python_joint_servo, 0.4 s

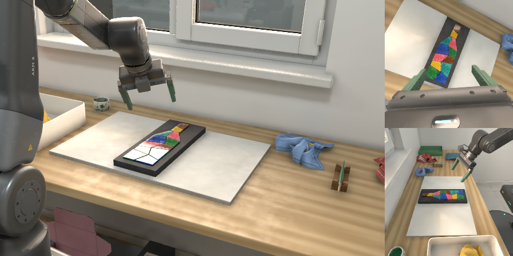R joints -13 23 97 -7 32 -15, 585 36 199, 47 4 -88, 48 -85 22, 110. Torso joints 378. Base. Camera -330 -565 605, 81 42 -41, 47 -88 3
arm.servo_j([-0.220, 0.408, 1.688, -0.126, 0.565, -0.256])
arm.gripper.move(0.110)
torso.move(0.378)
base.move(0.000, 0.000, 0.000)

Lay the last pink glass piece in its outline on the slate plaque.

finish()
